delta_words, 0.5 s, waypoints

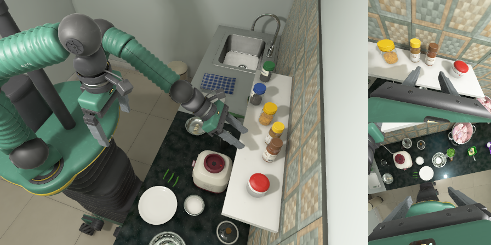R -186 492 380, 0 100 0, -30 0 -95, 110. L 194 652 444, 78 57 -27, -33 0 -94, 56. Camera 1221, 0 79 62, 100 0 0

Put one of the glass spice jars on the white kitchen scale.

R right 1 away 1 L right 108 down 25 near 38 tipaway 0
